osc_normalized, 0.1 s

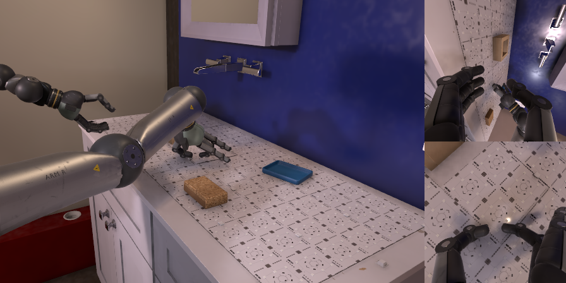R 724 199 905, 42 29 -86, 72 -69 11, 19, tips 0 -19 129, 23 101 130, 0 18 131, -23 103 129. L 514 421 1003, 89 -15 -43, 43 -7 90, 40, tips 0 30 145, 23 -28 146, 0 -28 147, -23 -28 146. Camera 227 -668 1311, 51 79 -34, 85 -53 3

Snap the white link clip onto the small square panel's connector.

[0.002, 0.004, -0.004, 0.000, 0.000, 0.000, 0.69, 0.000, 0.000, 0.000, 0.000, 0.000, 0.000, 0.000, 0.000, 0.000, 0.000, 0.000, 0.000, 0.000, 0.000, 0.000, 0.000, 0.000, 0.000, 0.36, 0.000, 0.000, 0.000, 0.000, 0.000, 0.000, 0.000, 0.000, 0.000, 0.000, 0.000, 0.000]
